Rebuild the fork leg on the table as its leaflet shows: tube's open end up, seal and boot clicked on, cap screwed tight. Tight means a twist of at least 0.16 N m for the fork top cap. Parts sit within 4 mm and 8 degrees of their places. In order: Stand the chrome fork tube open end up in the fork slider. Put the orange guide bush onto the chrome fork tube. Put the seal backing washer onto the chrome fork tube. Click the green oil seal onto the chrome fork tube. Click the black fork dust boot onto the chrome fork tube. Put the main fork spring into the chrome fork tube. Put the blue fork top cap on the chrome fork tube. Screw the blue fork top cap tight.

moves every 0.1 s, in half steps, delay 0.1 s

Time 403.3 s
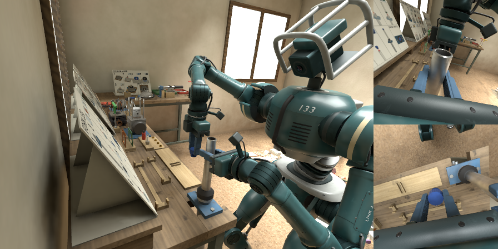C519 R513586414500600500543500409030e516515488 L521575396446514583584500555030e607617342

R502422493500464500500e510480499
R503424491502464499500e511480495
R503424491500464500500e512478492
R504428486500464500500e511478488
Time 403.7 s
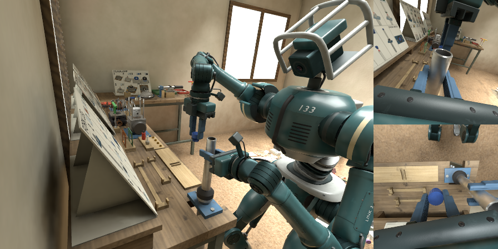C519 R513570413500600500565500424030e519511488 L521575396446514583584500555030e607617342

R508432479500464500500
R516446464502464499500
R525462444500462500500
R529480431500466500500
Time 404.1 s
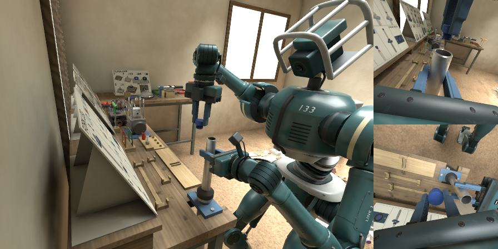C519 R516556408500600500583500444030e520507483 L521575396446514583584500555030e607617342

R532494426500472500500e507492427
R526502436500478500500e508494437
R520504454500486500500
R511502474498492501500
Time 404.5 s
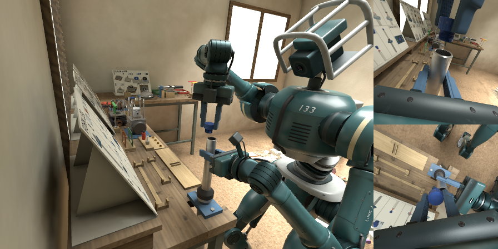C519 R522554394500600501593500463030e521505469 L521575396446514583584500555030e607617342

R505500488
hold
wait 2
R501502502
R502506501
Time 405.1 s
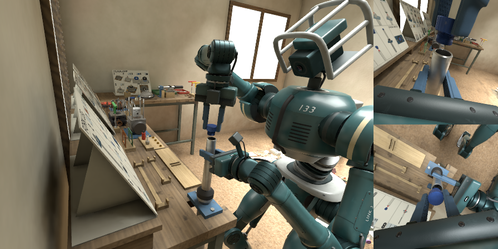C519 R523554390500600500594500466030e522505465 L521575396446514583584500555030e607616342

R504510499
R504510499
R504510499
R502510501
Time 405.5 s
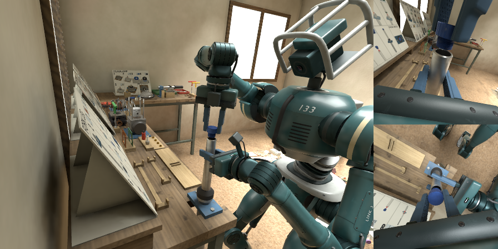C519 R524555390500600500594500466030e521506465 L521575396446514583584500555030e607616342

R501510502
R500510500
R500512500
R502512499
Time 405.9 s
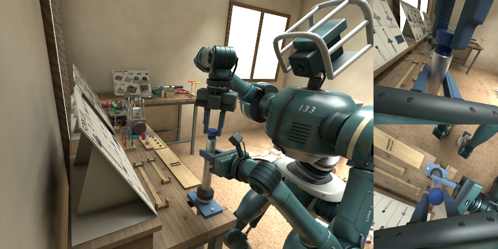C519 R524558390500600500594500466030e521507466 L521575396446514583584500555030e607616342

R500510500
R500508500
R500506500
R500506500
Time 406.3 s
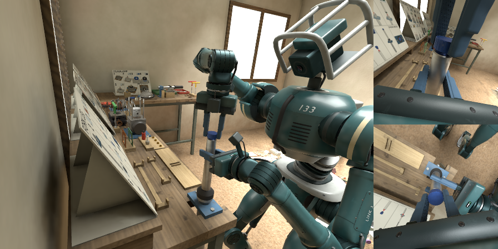C519 R524560390500600500594500466030e520507466 L521575396446514583584500555030e607616342

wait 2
R500506500500546500500e508488500
R500506500500592500500
R500506500500616500500e521470500
R498506501500616500500
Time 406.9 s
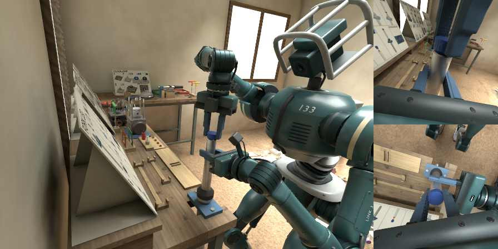C519 R524560390500600500579500439030e522505466 L521575396446514583584500555030e607617342

R498506501500616500500e525470499
R498506501501616502500
R500506500501618502500
R498506501501618502500e530468495
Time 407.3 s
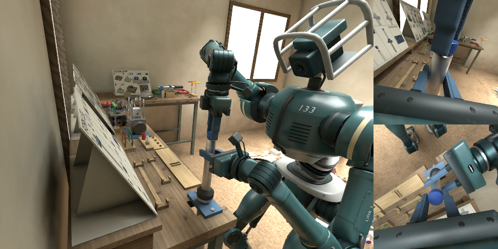C519 R524560390500600500508500400030e527499465 L521575396446514583584500555030e607617342

R499506502501618502500
R499506502501618502500e535466491
R499506502501618502500
R499506502501618502500e540468488
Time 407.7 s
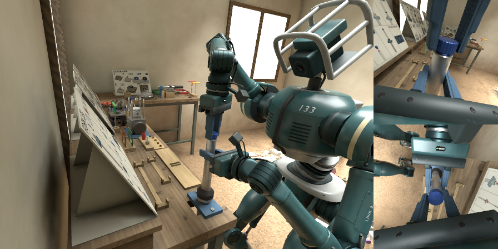C519 R524560390500600500431500428030e533493464 L521575396446514583584500555030e607617342

R499506502501620502500e533476490
R499506502501618502500e520486492
R499506502501616502500e509494495
R499506502501616502500e503498497
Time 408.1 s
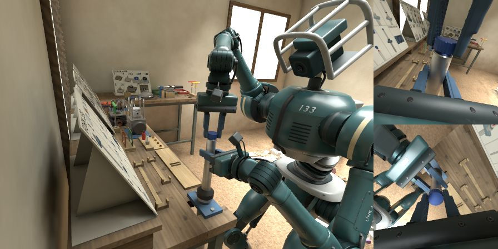C519 R524560390500600499400500493030e539488462 L521575396446514583584500555030e607616342

R499506502501618502500e500502500
R499506502501618502500e499500498
R499506502501618502500e498502499
R499506502501618502500e501500498
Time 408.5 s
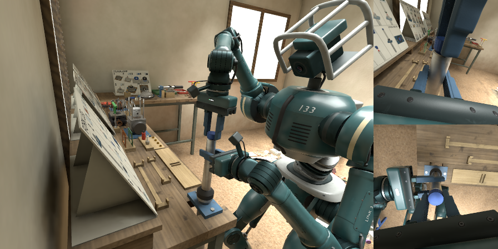C519 R524560390500600499435501576030e539488462 L521575396446514583584500555030e607617342

R499506502502618501500e505498496
R499506502502618499500e503498495
R499506502500618500500e498502499
R499506502501616502500e498502499
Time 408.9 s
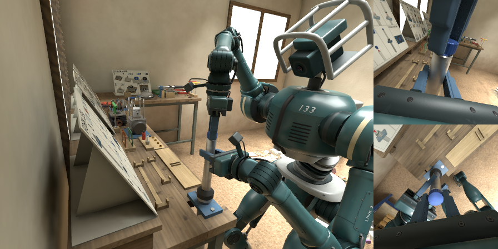C519 R524560390500600499513501599030e540487462 L521575396446514583584500555030e607616342

R499506502502616499500e503498495
R499506502500608500500e503498495
R501506502501572502500
R499506502502530499500
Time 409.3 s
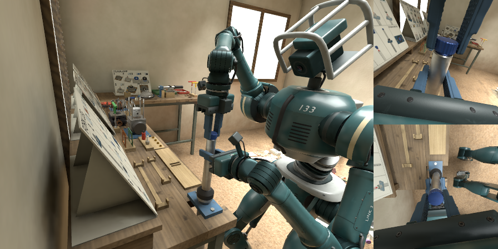C519 R524560390500600499575500566030e540487462 L520576396446514583584500555030e607616342

hold
hold
R500500500500500500500
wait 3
R498502501500454500514
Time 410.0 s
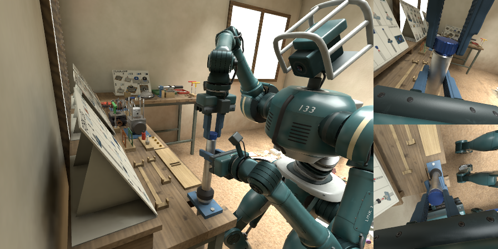C519 R524560390500600499588500548030e540487461 L520575396446514583584500555030e607617342

R499506502502408499500
R501506502502386499500
R502502499500384500500
R501500498500384500500
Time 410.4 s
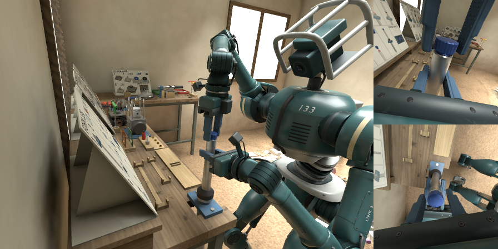C519 R524561390500600500552500586044e535491463 L520575396446514583584500555030e607616342

R500500500500384500500e471528507
R500500500500386500500
R500500500500386500500
R500502500502386499500
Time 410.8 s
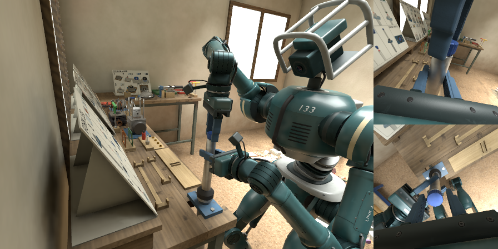C519 R524561390500600500471500596044e528497465 L521575396446514583584500555030e607617342

R500502500502384499500
R501500498501384498500e479528500
R501500498499384498500
R500500500500384500500
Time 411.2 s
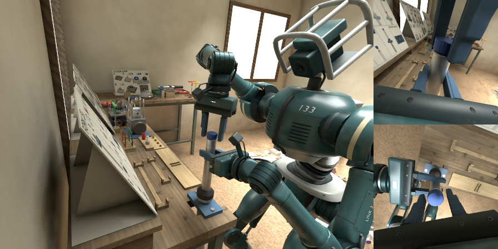C519 R524561390500600500410500543044e523504465 L520575396446514583584500555030e607616342

R500500500500386500500
R500500500502386499500e487524498
R500500500502386499500
R502500499502384499500
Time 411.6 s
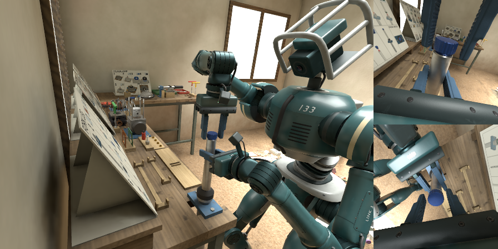C519 R524561390500600500404500472044e519510465 L521575396446514583584500555030e607617342

R502500499501384498500
R500500500501384498500e489522497
R500500500500384500500
R500500500500384500500
